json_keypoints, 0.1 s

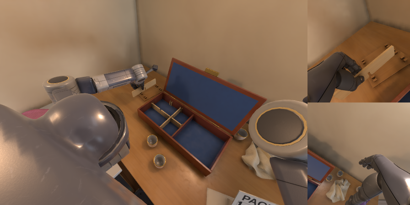R 558 -81 1311, 0 0 -100, 100 0 0, 96, tips 15 -12 123, 21 106 124, 4 106 125, -13 107 122, -28 104 102. L 464 549 909, 21 -4 -98, -25 -97 -1, 0, tips 16 -42 123, 20 -57 125, 5 -54 124, -12 -49 120, -28 -53 110. Base. Head 45 47. Camera 89 59 1430, 48 48 -74, 71 -70 0
{"right": {"points": [558.1, -80.5, 1430.7, 499.8, -80.8, 1310.8, 615.8, -80.8, 1310.6], "thumb": [14.9, -12.0, 123.1], "index": [21.1, 105.6, 124.2], "middle": [3.9, 106.3, 125.3], "ring": [-12.6, 106.7, 121.6], "little": [-28.2, 104.4, 102.2]}, "left": {"points": [439.3, 553.9, 1025.9, 461.5, 538.8, 908.6, 466.5, 558.2, 908.7], "thumb": [16.5, -41.5, 123.3], "index": [19.9, -57.5, 125.5], "middle": [4.6, -53.6, 124.4], "ring": [-12.1, -49.3, 120.5], "little": [-27.6, -53.0, 109.6]}, "base": [0.0, 0.0, 0.000], "head": [0.789, 0.825]}

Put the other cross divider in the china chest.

{"right": {"points": [558.0, -80.5, 1430.7, 499.7, -80.8, 1310.9, 615.7, -80.8, 1310.6]}, "left": {"points": [421.1, 536.5, 1027.9, 443.7, 522.1, 910.5, 448.0, 541.6, 910.7], "thumb": [18.4, -77.5, 102.3], "index": [19.7, -32.2, 112.6], "middle": [4.9, -43.0, 118.9], "ring": [-11.4, -45.3, 118.5], "little": [-27.6, -53.7, 109.6]}, "base": [-0.1, 0.0, 0.000], "head": [0.787, 0.825]}
